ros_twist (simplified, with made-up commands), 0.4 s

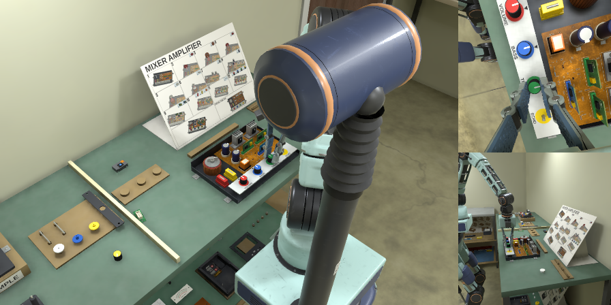R 362 -283 914, 1 15 -99, 100 1 1, 21. Base. Camera -273 573 1904, 51 -53 -68, -72 -70 1

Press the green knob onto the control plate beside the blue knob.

twist: {linear: {x: 0.001, y: 0.000, z: -0.029}, angular: {x: 0.00, y: 0.00, z: 0.00}}
gripper: {position: 0.000}
cmd_vel: {linear: {x: 0.000, y: 0.000}, angular: {z: 0.000}}
